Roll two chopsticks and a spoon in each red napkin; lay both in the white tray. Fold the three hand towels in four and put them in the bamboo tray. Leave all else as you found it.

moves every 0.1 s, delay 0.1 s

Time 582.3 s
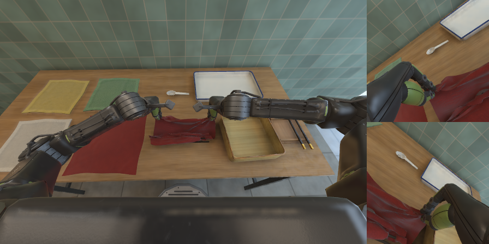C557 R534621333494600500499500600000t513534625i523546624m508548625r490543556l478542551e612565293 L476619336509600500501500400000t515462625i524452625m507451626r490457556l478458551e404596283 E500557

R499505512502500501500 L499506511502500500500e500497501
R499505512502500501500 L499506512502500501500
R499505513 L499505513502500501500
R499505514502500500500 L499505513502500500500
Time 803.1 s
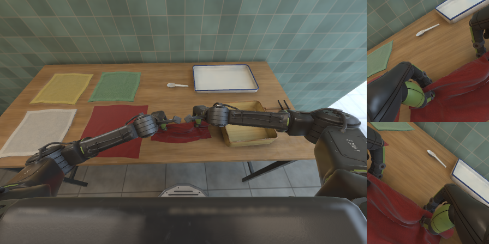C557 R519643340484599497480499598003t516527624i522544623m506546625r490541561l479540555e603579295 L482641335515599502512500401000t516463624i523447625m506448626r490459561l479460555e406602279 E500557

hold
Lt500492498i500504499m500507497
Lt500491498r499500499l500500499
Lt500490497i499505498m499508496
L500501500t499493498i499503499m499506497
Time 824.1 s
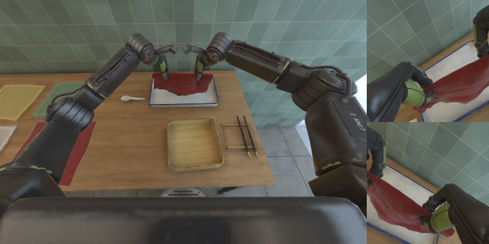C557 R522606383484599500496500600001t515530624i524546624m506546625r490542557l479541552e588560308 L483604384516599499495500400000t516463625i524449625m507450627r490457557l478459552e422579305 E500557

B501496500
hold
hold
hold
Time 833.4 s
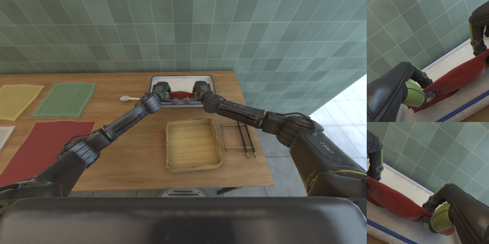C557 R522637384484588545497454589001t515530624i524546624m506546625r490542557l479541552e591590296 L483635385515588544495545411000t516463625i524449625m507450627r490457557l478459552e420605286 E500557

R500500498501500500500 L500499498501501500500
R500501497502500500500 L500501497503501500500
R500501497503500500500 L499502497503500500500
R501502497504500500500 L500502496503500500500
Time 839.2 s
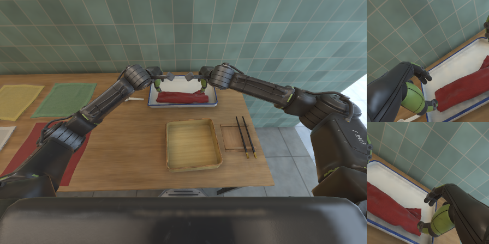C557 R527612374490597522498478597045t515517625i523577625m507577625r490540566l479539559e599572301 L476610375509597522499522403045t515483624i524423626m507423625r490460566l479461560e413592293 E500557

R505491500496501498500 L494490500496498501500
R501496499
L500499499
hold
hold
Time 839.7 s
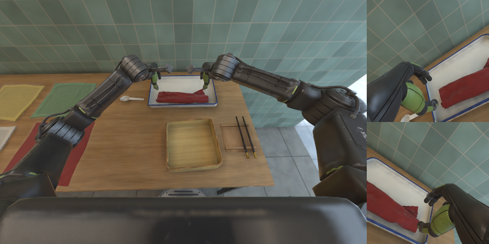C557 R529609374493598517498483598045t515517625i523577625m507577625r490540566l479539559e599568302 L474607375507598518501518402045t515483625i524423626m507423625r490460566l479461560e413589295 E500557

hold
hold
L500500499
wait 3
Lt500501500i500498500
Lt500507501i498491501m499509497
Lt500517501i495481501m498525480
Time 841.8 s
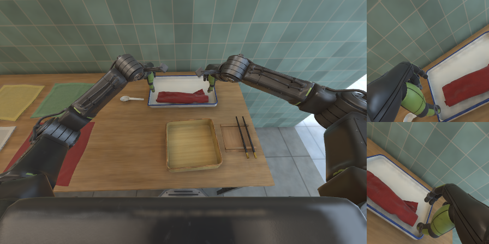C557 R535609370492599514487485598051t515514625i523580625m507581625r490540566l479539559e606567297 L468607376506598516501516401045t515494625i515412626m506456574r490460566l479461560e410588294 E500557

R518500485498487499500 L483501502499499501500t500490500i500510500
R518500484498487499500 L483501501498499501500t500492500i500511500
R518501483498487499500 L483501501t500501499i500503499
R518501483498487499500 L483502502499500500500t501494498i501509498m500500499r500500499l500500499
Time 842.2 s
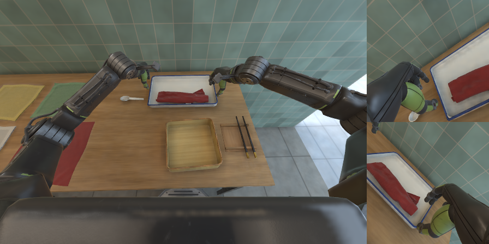C557 R543609362491599510466487593051t515514625i523580625m507581625r490540566l479539559e618563287 L460608377505599513502513401024t515480625i515426626m506457574r490460566l479461560e406587292 E500557

R518501483498486498500 L483503502498500500500t500499500i500503500m500500501r500499500l501500500e492495497
R517502482498486498500 L483503501498499501500t501493499i501508499m500500499r500500499l500500499e493494498
R517502482498486499500 L484503501t500499501i500500501m500500501r500500501l500500501
R517502482498485499500 L484504502499500501500t500496499i500504499m500500499r499500500l501500500
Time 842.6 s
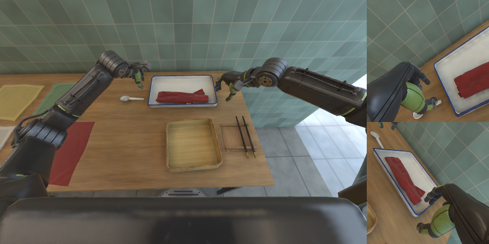C557 R551610355491599506447490584051t515514625i523580625m507581625r490540566l479539559e624560279 L453610379504599511503511401017t516476624i516432625m506457574r490460565l479461559e403585291 E500557

R517502481499485498500 L484504502498500501500t499502500i499498500m500500501r500500501l500500501
R516502481499485498500 L484504502t499501500i499498500
R515502481499485499500 L485504501499499500500
R515503481499485499500 L486505501498499501500
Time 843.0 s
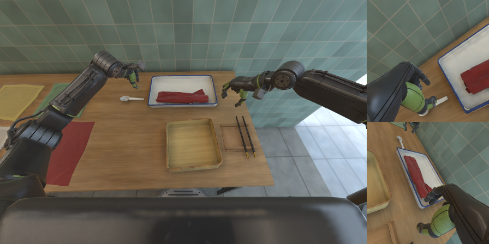C557 R558611348492600503432492573051t515514625i523580625m507581625r490540566l479539559e628559274 L447612380504600509503509400018t515476624i515431625m506457574r490460566l478461560e401585290 E500557

R514504481500485499500 L486506501498500501500
R513504481500485499500 L487507501498500501500
R513506481500485499500 L487508501
R513508482500486499500 L487509502499499500500
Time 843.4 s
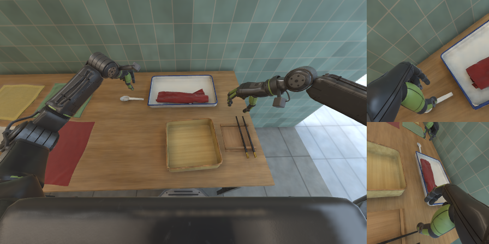C557 R565613339493600501416493553051t515514625i523580625m507581625r490540566l479539559e631559266 L440615381502600505503505400019t515477624i515430625m506457574r490460566l478461560e399584288 E500557

R512509482500486498500 L488510501499499501500
R511510482500486498500 L489510501499500501500
R510512483500486498500 L489511501499500501500
R510513484500487498500 L490512501499500501500
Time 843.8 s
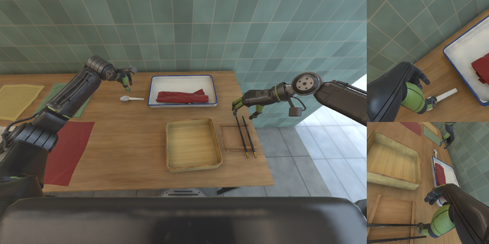C557 R570618331495600500406496534051t515514625i523580625m507581625r490540566l479539559e633559262 L435620382501600504504504400019t515477624i515430625m506457574r490460566l478461560e399585288 E500557

R510513484500487499500 L491513501499499500500
R509512484500488499500 L492513500498499500500
R508512484500488498500 L492512500
R507513485500488498500 L493512501499500501500
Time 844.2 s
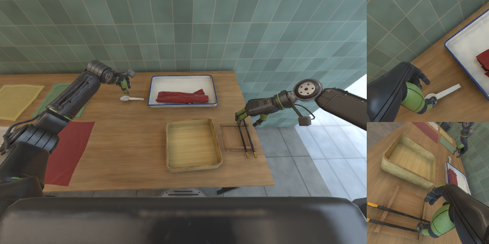C557 R574623325497600500402497518051t515514625i523580625m507581625r490540566l479539559e633560260 L432625383501600501505501400019t515477624i515430625m506457574r490460566l478461560e399586287 E500557

R506512486500490499500 L493512501
R506511487500491499500 L493511500
R505508490500493499500e500498501 L495507499
R502503494500496499500 L497503499
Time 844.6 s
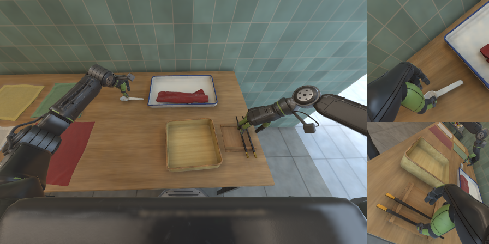C557 R577630319499600500400499501051t515514625i523580625m507581625r490540566l479539559e633560259 L428632383500600500505500400019t515477624i515430625m506457574r490460566l478461560e400588287 E500557

hold
R499499499
hold
L500499499499500500500
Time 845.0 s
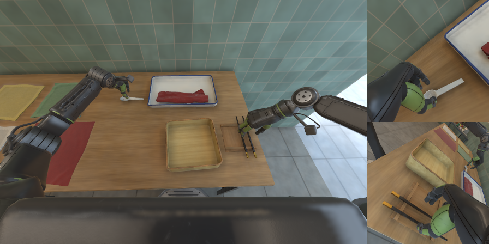C557 R578630318500600500400500498051t515514625i523580625m507581625r490540566l479539559e633560259 L428632383500600501505501400019t515477624i515430625m506457574r490460566l478461560e400588287 E500557

R500500499
R500504499 L500502499500501500500
R500508498 L501506499500502500500
R500510498500501500500 L501510499500503500500
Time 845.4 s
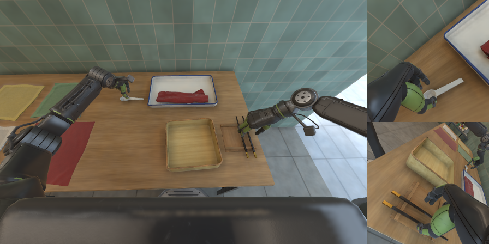C557 R578632318500600500400500499051t515514625i523580625m507581625r490540566l479539559e633560260 L428633383500600500504500400019t515477624i515430625m506457574r490460566l478461560e400588287 E500557

R500511498 L501510499500503500500
R500510497 L501509499500502500500
R500508497 L501508499500502500500
R500505499
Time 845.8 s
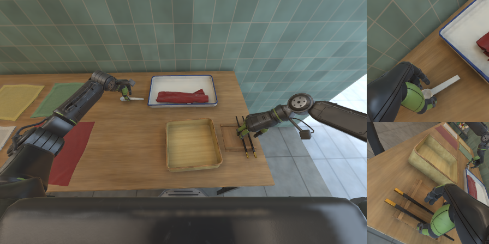C557 R578637317500600500400500499051t515514625i523580625m507581625r490540566l479539559e633562260 L429638383500600499500499400019t515477624i515430625m506457574r490460566l478461560e401589287 E500557

L499501499
R499499499
hold
hold
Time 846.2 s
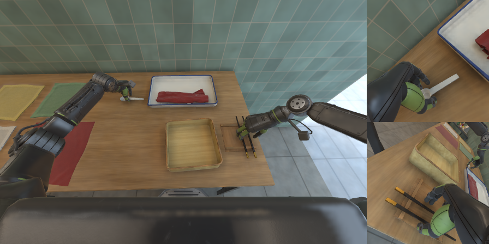C557 R578638317500600500400500499051t515514625i523580625m507581625r490540566l479539559e633562260 L429639383500600499499499400019t515477624i515430625m506457574r490460566l478461560e401590287 E500557

hold
R500500499
R500502499 L500502499501500500500
R499504499 L499504499
R499505499 L499504499
R499504499 L500503499
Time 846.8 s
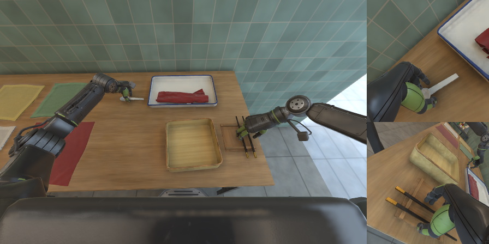C557 R578639317500600500400500499051t515514625i523580625m507581625r490540566l479539559e633563260 L429640383500600500499500400019t515477624i515430625m506457574r490460566l478461560e401590286 E500557

R500503499 L500503499
R500502499 L500503499
R499501499 L499502499
R499498499 L499499499
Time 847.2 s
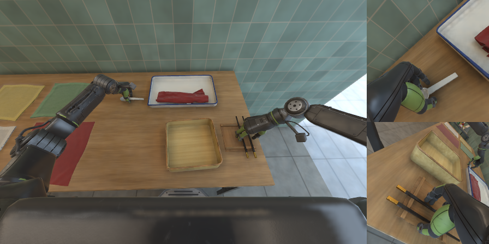C557 R578641317500600500400500499051t515514625i523580625m507581625r490540566l479539559e632564261 L429641384500600500499500400019t514477624i515430625m506457574r490460566l478461560e402591286 E500557

R500497500
hold
hold
hold
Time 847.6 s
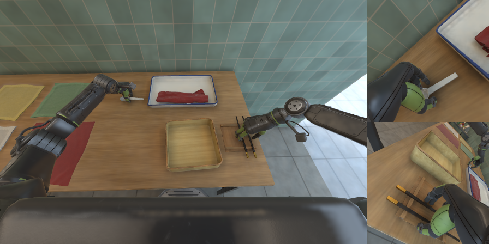C557 R578640317500600500400500499051t515514625i523580625m507581625r490540566l479539559e632563261 L429641384500600500499500400019t515477624i515430625m506457574r490460566l478461560e402591286 E500557

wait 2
R499500499 Lt501500501
R499501499
R500502499
R500501499
hold
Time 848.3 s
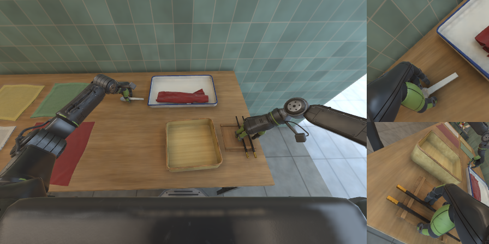C557 R578641317500600500400500499051t515514625i523580625m507581625r490540566l479539559e632564261 L429641384500600500499500400018t515476625i515430625m506457574r490460566l478461560e402590286 E500557

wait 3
R499499499 Lt500501499
hold
hold
R499498499
Lt500497500i500503500m500500499r500500499l501500499
Rt500506500i500495500m500495500 Lt500491499i501508499m500500497r500500497l501500498
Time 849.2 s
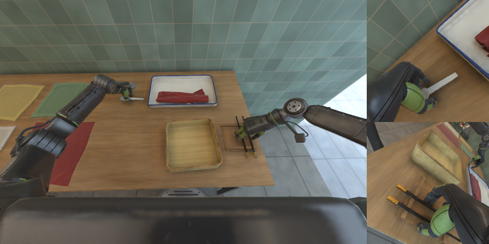C557 R578641317500600500400500499051t515514625i523580625m507581625r490540566l479539559e632564261 L429641384500600500499500400019t515477624i515430625m506457574r490460566l478461560e402591286 E500557

R500499499500500501500 L499498499t501486497i502513497l501500497
Rt500506500i500495500m500495500 Lt501487497i502513497m500500497r500500497
Rt500505500i500495500m500495500 L500498499500501500500t501491498i501509498m500500497r500500497l501500497
Rt500504500i500495500m500495500 L500498499m500500497r500500497
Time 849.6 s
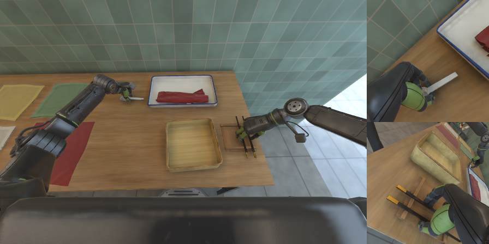C557 R578641317499600500400499499041t515519625i523575625m507576625r490540566l479539559e632564261 L429641383500600500499500400004t516467622i516440623m506457571r490460563l479461557e402591286 E500557

Rt500504500i500495500m500495500 Lt501491498i501508498m500500497r500500497l500500498
Rt500505500i500495500m500495500 Li501509498m500500497r500500497l500500498
Rt500505500i500495500m500495500 Lt501490497i501509497m500500497l500500498
Rt500505500i500495500m500495500 Li501510497m500500497r500499498l500499498
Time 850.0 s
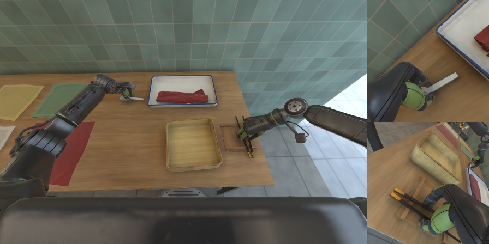C557 R578641317499600500400499499029t515524625i523568626m507569625r490540566l479539559e632564261 L429641383500600500498500400003t516466623i516440624m506457567r490460560l479461554e402590286 E500557

Rt499505500i500495500m500495500 Lt500489497
R499498499t499505500i500495500m500495500 Lt501489497m500499498r499499498l500499499
Rt500506500i500494500m500495500
R500498499t500506500i500494500m500495500 Li502511496m500499499r500499499l500499499
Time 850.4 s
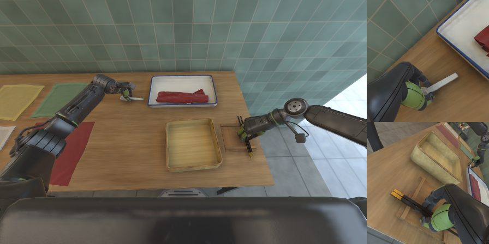C557 R578641317499600500400499499017t515531625i523562626m507563625r490540566l479539559e632564261 L429641383500600500498500400003t515466623i516440624m507456564r490459557l479460552e402590286 E500557

Rt500501500m500495500
Rt500505498i500498499m499499499
Rt501511496i499496498m499497498r500500498l500500499 Lr499498499l500499499
Rt502516495i499495498m499496498r500500497l500500497
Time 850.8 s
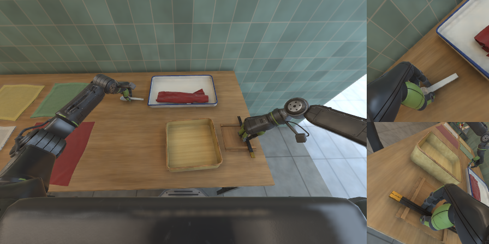C557 R578641317499600500400499499012t515532625i524558626m507559626r490540566l479539559e632564260 L429641383500600500498500400003t515466623i516440624m507455563r490458556l478459551e402590286 E500557

Rt502516495i499492497m500493497r500500497
Rr500500497l501500497
Ri498492497r500500497
Rr500500497l500500498
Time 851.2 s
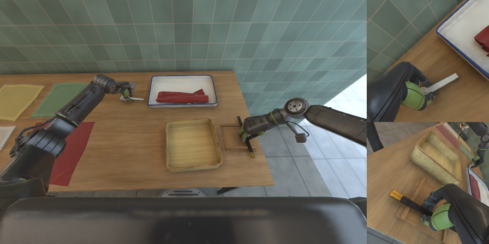C557 R578641317499600500400499499010t515534624i524559625m507560625r490540563l479540556e632564260 L429641383500600500498500400003t515466623i516440624m507455563r490457556l478458551e402590286 E500557

Rr500500497l500500498
Rr500500497l500500498
Rr500501497l500501498
Rl500501498
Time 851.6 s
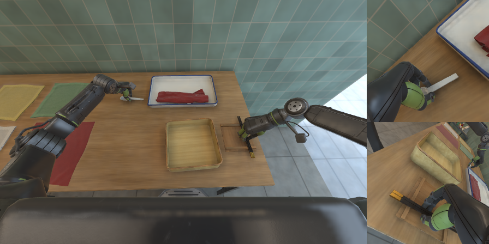C557 R578641317499600500400499499010t515534624i523559625m507560625r491540559l479540553e632564260 L429641383500600500498500400003t515466623i516440624m507455563r490457556l478458551e402590286 E500557

hold
R499497499r499501499l500501499 L499498499
R499494499 L499494499
R500491499r499501499 L500491499
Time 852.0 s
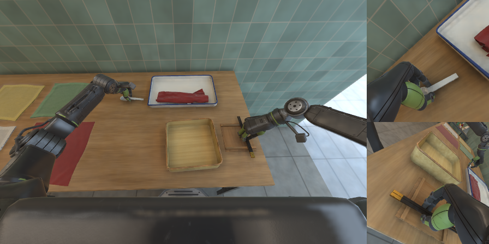C557 R578640317499600500400499499010t515534624i523559625m507560625r490541557l478541551e632564260 L429641383500600500498500400003t515466623i516440624m507455563r490457556l478458551e402590286 E500557

R500489499501500499500r500502499 L500489499
R500489499m499493497 L500488500500499500500
R499489499 L500488500
R499489500 L500489499
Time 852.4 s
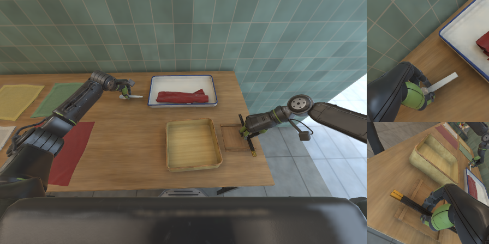C557 R578636317500600501400500500010t515534624i523559625m506560625r490543556l478541551e633562259 L429636384500600500499500400003t515466623i516440624m507455563r490457556l478458551e401589287 E500557

R500489500 L500489499
R500491499 L500491499
L499495499
R500498499 L499498499
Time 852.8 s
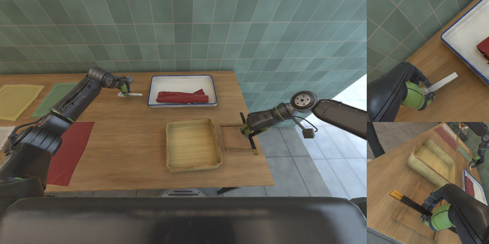C557 R578633317500600501400500499010t515534624i523559625m506560625r490543556l478541551e633561259 L429632384500600500499500400003t515466623i516440624m507455563r490457556l478458551e400588287 E500557

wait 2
R499499499
hold
R499498499500501500500 L501498498
R498492502500504500500 L504494495
